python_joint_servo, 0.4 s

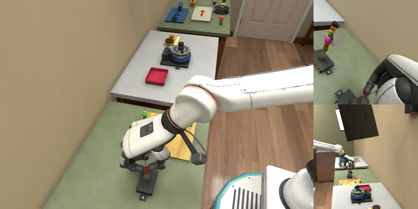R joints -15 -2 108 -3 44 -25, 590 182 815, -1 0 -100, 92 39 -1, 0, tips 25 50 155, 26 78 157, 9 63 91, -14 60 81, -31 59 74. Torso joints 211. Camera 446 438 1373, 27 -66 -70, -93 -36 -1
arm.servo_j([-0.257, -0.034, 1.891, -0.055, 0.765, -0.429])
arm.gripper.move(0.000)
arm.move_thumb(0.025, 0.050, 0.155)
arm.move_index(0.026, 0.078, 0.157)
arm.move_middle(0.009, 0.063, 0.091)
arm.move_ring(-0.014, 0.060, 0.081)
arm.move_little(-0.031, 0.059, 0.074)
torso.move(0.211)

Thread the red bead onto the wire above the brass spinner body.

arm.servo_j([-0.258, -0.036, 1.876, -0.064, 0.784, -0.429])
arm.gripper.move(0.010)
arm.move_thumb(0.025, 0.040, 0.155)
arm.move_index(0.025, 0.090, 0.157)
arm.move_middle(0.009, 0.062, 0.096)
arm.move_ring(-0.014, 0.058, 0.084)
arm.move_little(-0.031, 0.058, 0.076)
